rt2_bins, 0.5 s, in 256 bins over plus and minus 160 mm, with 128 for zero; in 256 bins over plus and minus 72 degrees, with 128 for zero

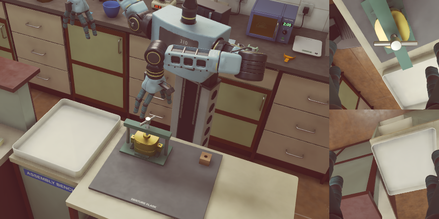R 367 -311 377, 0 0 -100, 0 100 0, 112, tips 19 -66 131, 19 66 131, -19 66 131, -19 -66 131. L 413 110 236, 0 0 -100, 99 -17 0, 112, tips 18 68 130, 19 -65 131, -19 -68 130, -19 66 131. Base. Camera 1216 701 1036, -64 -43 -63, -60 80 7

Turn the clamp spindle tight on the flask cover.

0 128 128 128 128 128 128 0 128 128 128 128 128 128 128 128 128 128 128 128 106 135 151 128 127 128 0 128 128 128 128 128 128 128 128 128 128 128 128 128 128 128
